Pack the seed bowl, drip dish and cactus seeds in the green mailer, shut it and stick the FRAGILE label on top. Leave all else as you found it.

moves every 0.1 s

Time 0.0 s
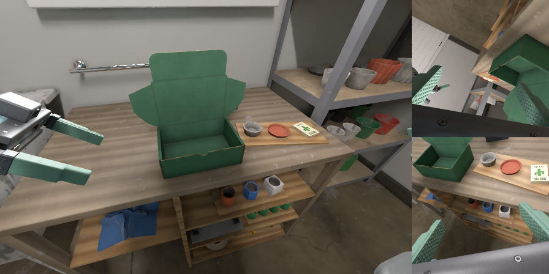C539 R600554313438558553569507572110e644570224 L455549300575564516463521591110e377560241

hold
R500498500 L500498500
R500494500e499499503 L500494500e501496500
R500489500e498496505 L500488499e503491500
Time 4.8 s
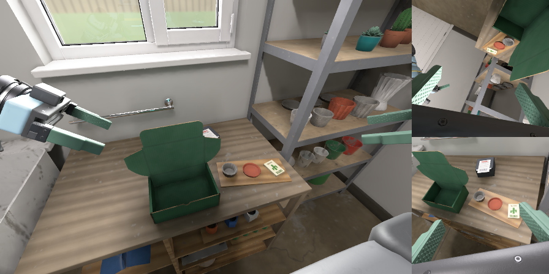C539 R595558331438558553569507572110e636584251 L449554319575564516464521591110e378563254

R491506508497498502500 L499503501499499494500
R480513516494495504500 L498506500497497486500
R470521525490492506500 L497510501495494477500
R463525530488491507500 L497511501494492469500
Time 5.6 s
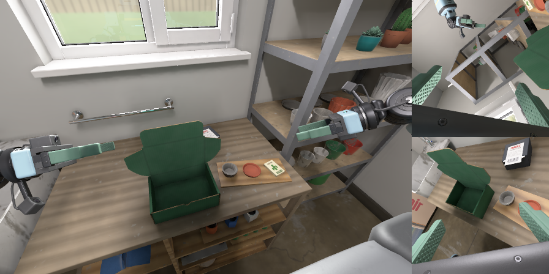C539 R568577351420554526551539577110e641562266 L446563320592498539471563572110e379592231

R476523518497503507492e500451517 L496513506491485477491
R476524518496504505500e494436525 L495513507490484478500
R474527518494506502500e484438534 L494516508488483476500
R472530517494506499495e475456540 L493518508487482475487
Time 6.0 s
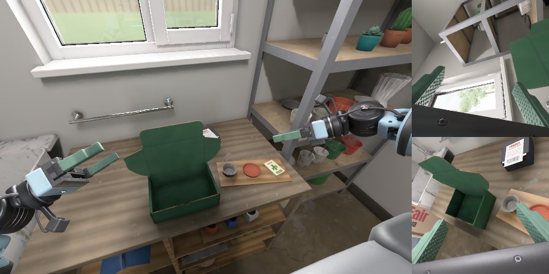C539 R557588358419552527553547570097e637537277 L443569323575477562482583553094e385604219

R466535519492506495500e466466546 L491519508486479472500
R462540521489506490495 L488521508484476468484
R462545520490506483500 L485520506484476466500
R466545519493506476500e433474550 L482517503484477466480
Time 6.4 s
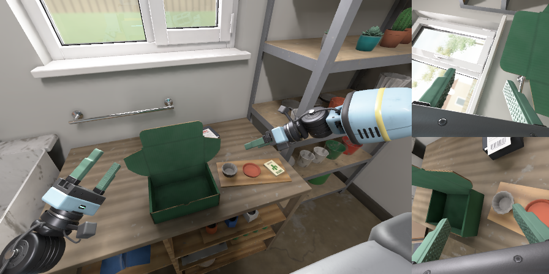C539 R541607367433570525568544558092e617524299 L438578326534468589511595530065e393613207

R475535513497504479500 L486514501487482474500
R486519506501501488500 L492510501492490487500
R496508503502500494500 L497504501496496494500
R498507502502500496500 L499503501497497496500
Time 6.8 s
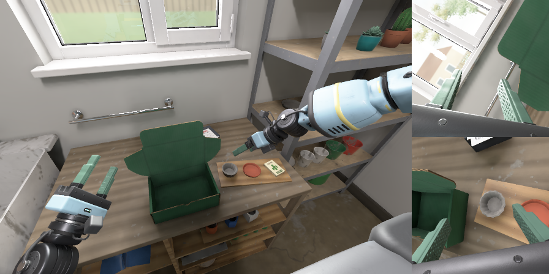C539 R536615370447581527576531557092e600518309 L435581326515474595528594521054e394614206

R496507502502500496500 L498504501496497496500
R495507502501500495500 L497504501496498496500
R495507502501500495500e487498505 L497504501496498496500
R496507502502500496500 L498504501496497496500
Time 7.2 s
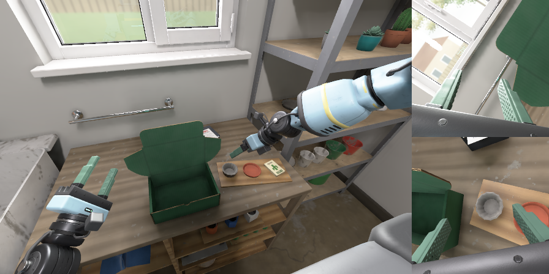C539 R534618371453584529578524557092e594517312 L434583326509479597533593517054e394613206

R497507501502500496500 L499504500496497496500
R497506502502500495500 L498503500497498496500
R497507502502500495500e486499505 L497504500496498496500
R496507503502500496500e491502504 L498504501496497496500
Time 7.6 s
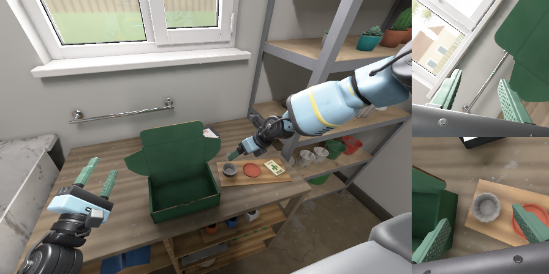C539 R533621372459586531580517558092e588517314 L433585326505484599538592513054e393614207

R495507501501499496500e493504504 L499504501496497496500
R496510499500499496500e497507504 L498506501496498496500
R496506502502500496500e499507504 L497503500497498496492
R495511505503500495500e496511505 L497508501492497493500e494495506
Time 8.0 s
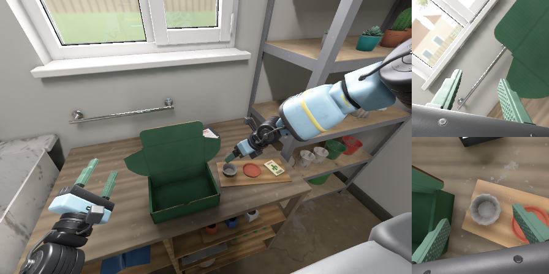C539 R531624373464587533580511559092e586519315 L432587327500491600544589508047e394613208

R494522505503499494500e494520508 L497517502484497489500e488489512
R493527507504499494500e493526509 L496521503479497487500e487487516
R494529506504500495500e494528508 L496524503477497486500e489488517
R495525504502500497500e497526506 L495522501474498483500
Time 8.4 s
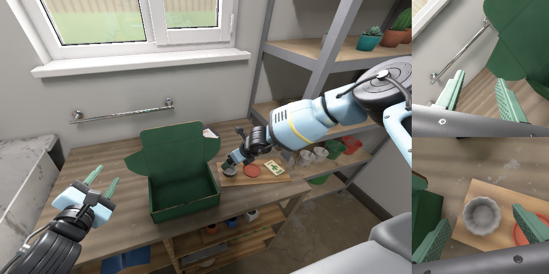C539 R528636375471588537580501560092e583530319 L430597328497523597562577484046e389609214

R498522502501500499500e501525504 L495521498470500481500
R500517501e503519502 L496520495468502480500
Re502508500 L497515493469503480500e489482519
R500501500 L498512491470504480500e502496517
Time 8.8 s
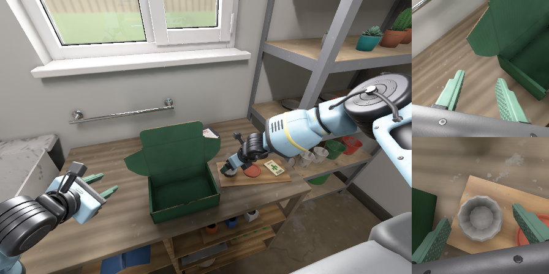C539 R528642376471588537580500560092e583538320 L428605325512563576579541454046e382600223

L499510490473506481500e505500516
L500509491476507482500e501495514
L500506494482505485500
L500504496489503490500
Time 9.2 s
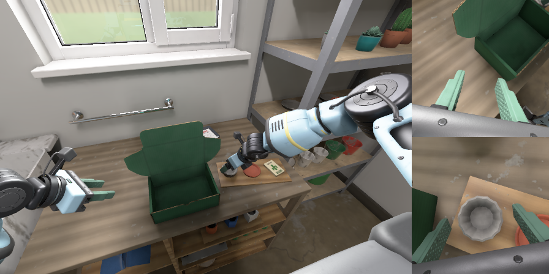C539 R528642376471588537580500560092e583537320 L428608322535578551580504440046e383599229

L500503497495502495500
hold
hold
hold
R498507501e501510501
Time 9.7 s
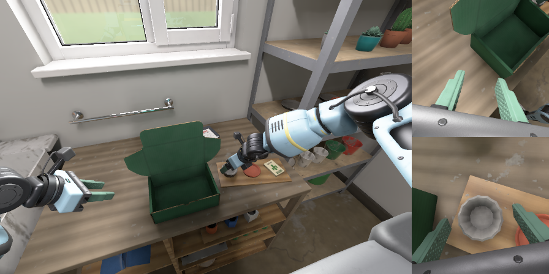C539 R528642376471588537580500560092e583537320 L428608322538579549579500439046e383599229

R497514502e502518501
R499517501e500517501
R499512501e498511501
R499507499
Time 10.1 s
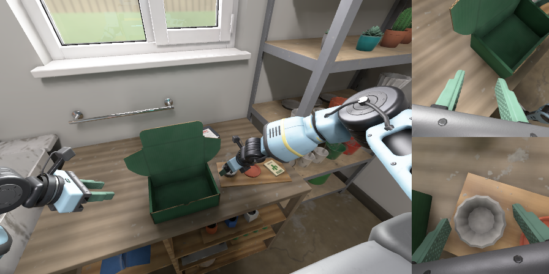C539 R527648376471588537580500560092e583544321 L428608321538579549579500439046e383599229

hold
hold
hold
R500501500500500500472
hold
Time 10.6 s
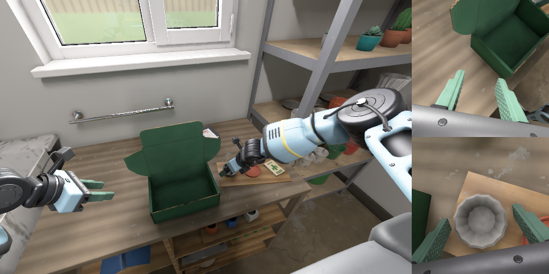C539 R527648376471588537580500560085e583544321 L428608321538579549579500439046e383599229

R500500500
hold
hold
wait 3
R500486500
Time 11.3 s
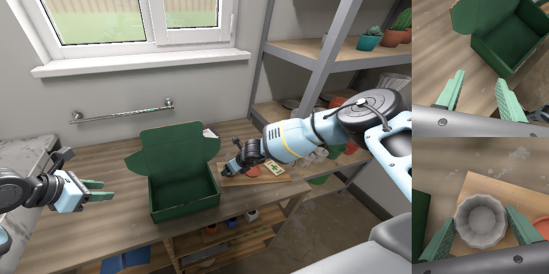C539 R527649376471588537580500560073e583544321 L428608321538579549579500439046e383599229

R500471499
R498461490500503500500
R495460478500507499500
R484463470500510500500
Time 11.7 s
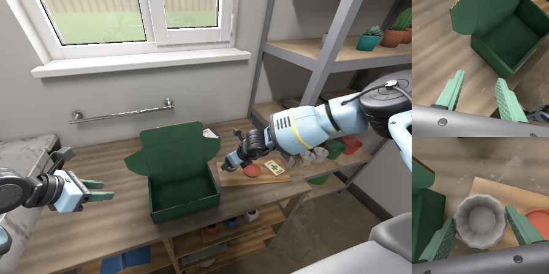C539 R526633371474588539583500556073e589534318 L428608321538579549579500439046e383599229

R471470466499512500500
R458480472499514500500e478497506
R448488481500514500500e471518511
R452497488500510500500e480541510
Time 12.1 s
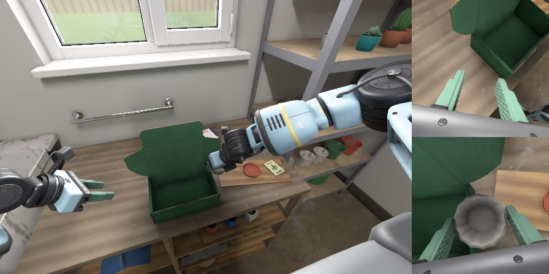C539 R509624360482588543592500538073e582534320 L428608322538579549579500439046e383599229

R471500494500506500500e491541506
R490500499e499521501
hold
hold
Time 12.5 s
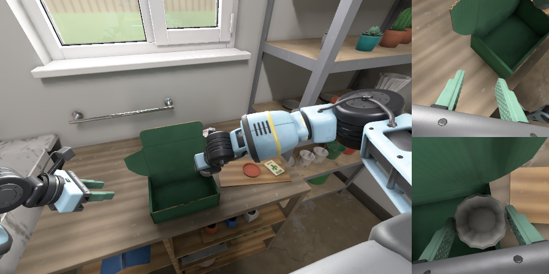C539 R501624359484588545594500533073e579545322 L427608322538578549579501439046e383599229

L500502500
hold
R501499500
R510491500499496500500e512487497
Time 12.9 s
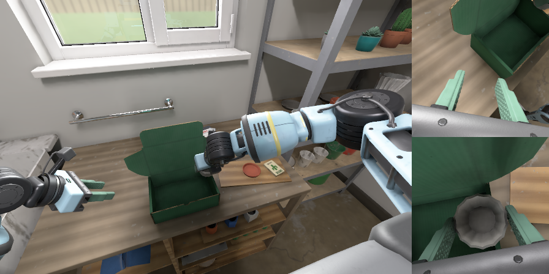C539 R501624358484588544594500533073e579545322 L428609322538579549579500439046e383599229

R523481500499492500500e525476493
R534475498499487501500e541476486
R540474495498483501500e548478480
R543472494499482501500e550477474
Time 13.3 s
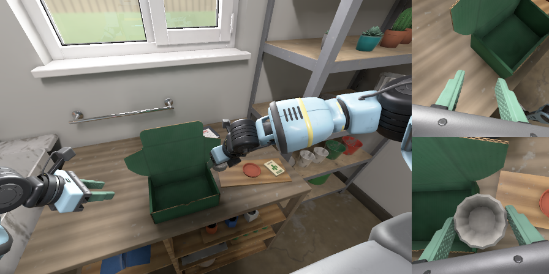C539 R515614357476589539586502550073e595534316 L428608322538578549579500439046e383599229

R544474493500482501500e549482470
R544475493501482502500e552495465
R545476492502482503500
R547478491504483505500
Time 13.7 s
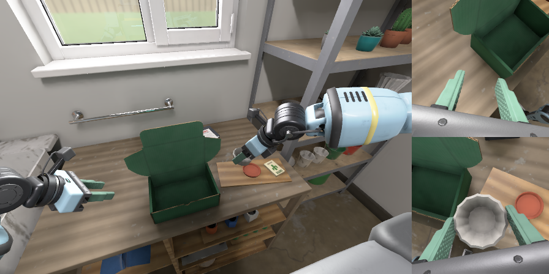C539 R534603354463587532570503572073e618531300 L428608322538579549579500439046e383599229

R546480490506485508500
R546483490508488510500
R544486490509490512500
R541490490510493513500
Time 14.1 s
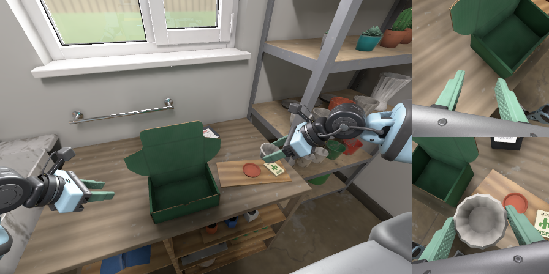C539 R554595349445577532554504584073e638543277 L428608322538579549579500439046e383599229

R538494491511496514500
R533497492511500515500
R529501492511502515500e508529453
R523505493511505514500
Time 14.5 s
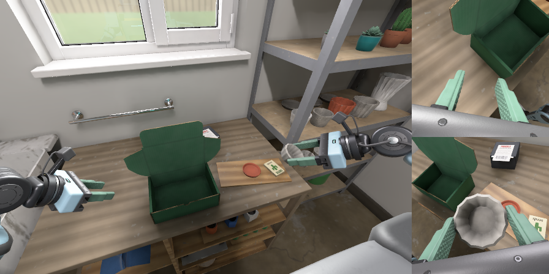C539 R569594345429556542552502585073e644558254 L428608322538579549579500439046e383599229

R519509494510507513500
R512514495508510513500
R505519497505512512500
R496524498503514510500
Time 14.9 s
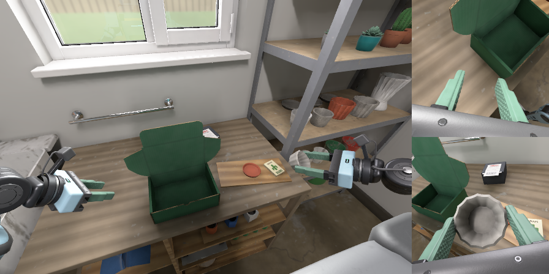C539 R575600343427536559564503577073e643571240 L428608322538579549579500439046e383599229

R489529500500516509500
R482531502497516508500
R476531502496516507500
R477526502495514505500e504478541
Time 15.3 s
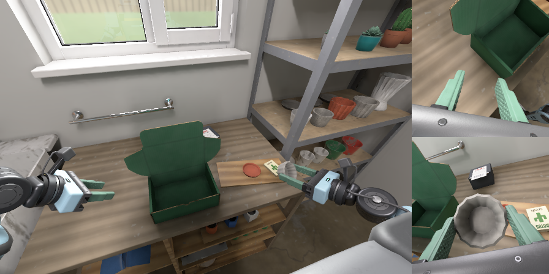C539 R567613344440529574579514559073e643570245 L428608322538579549579500439046e383599229

R481519502495510503500e500485538
R484516503496509502500e496498530
R485515502496509502500e493511520
R481513502496508501500e490521514
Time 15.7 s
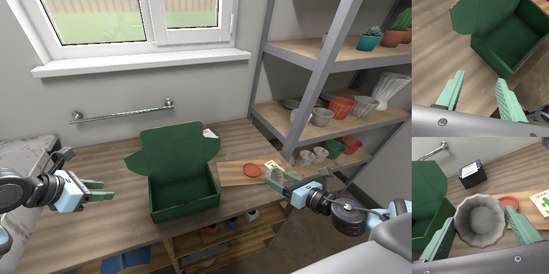C539 R559621345450532581587521545073e641569258 L428608322538579549579500439046e383599229

R477512502495507500500e487529510
R474510503495507500500e483536508
R471508504494507499500e479539508
R464501505493505496500e474536518
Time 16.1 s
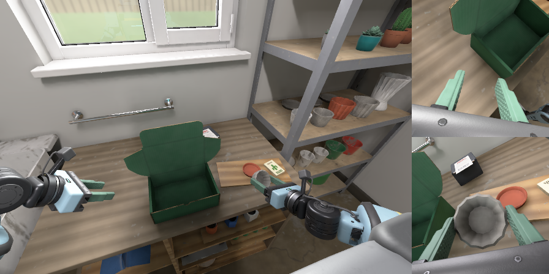C539 R548626346460538583591524533073e634584262 L428608322538579549579500439046e383599229

R458495506491503493500e469531530
R454491507489501491500
R453487509488499489500
R453489509487498488500
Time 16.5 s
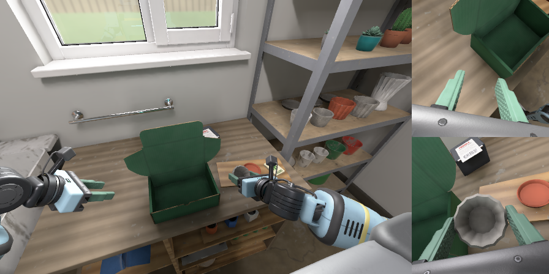C539 R528622349468556577595516528073e617597278 L428608322538579549579500439046e383599229

R452491509486498488500
R452494510486498489500
R453497510485498489500
R453502509485499490500
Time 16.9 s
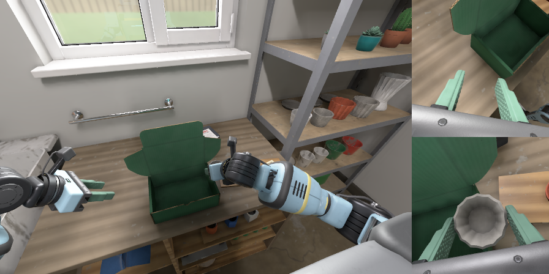C539 R507620354478576561596505528073e590600297 L428608322538579549579500439046e383599229

R453506508485499492500e435495524
R460511505488499494500
R470513502493499496500
R485510501497500498500
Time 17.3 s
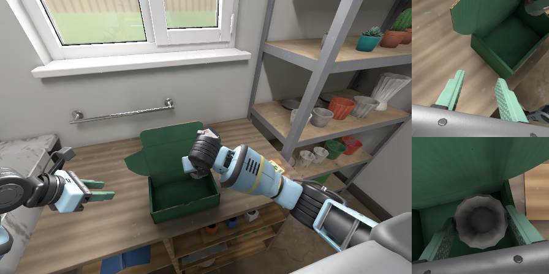C539 R490625356486588546595500530073e567598305 L428609322538579549579500439046e384599229

R496503501499500500500
hold
hold
R499512500
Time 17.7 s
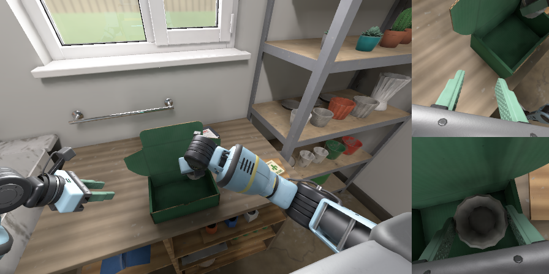C539 R488626356486588545595500530073e565598305 L428608322538579549579500439046e383599229

R497525501
R496532500
R497533500
R498531500
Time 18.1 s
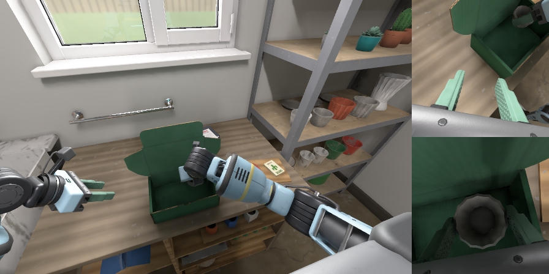C539 R487639356486588545596500530073e565602302 L428608322538579549579500439046e383599229

R499528500
R499522500
R500517499
R500509499
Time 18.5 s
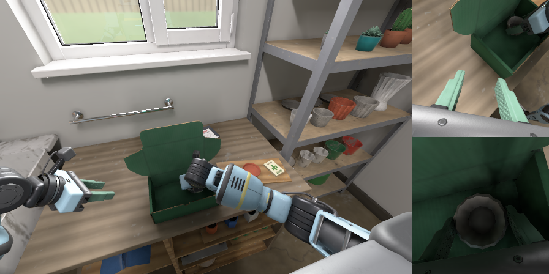C539 R487649356486588545595500530073e564605299 L428608322538579549579500439046e383599229

R500503500500499500512
hold
R501499501500500500500
hold
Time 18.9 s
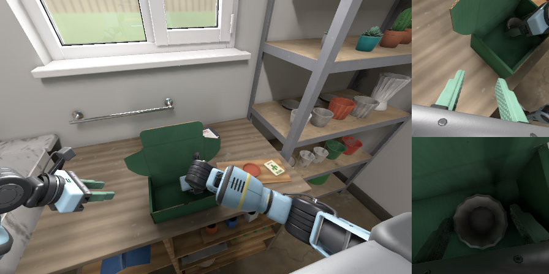C539 R487650356486588545595500531085e564605299 L428608322538579549579500439046e383599229

R500500500
hold
hold
R500487500
R500473499
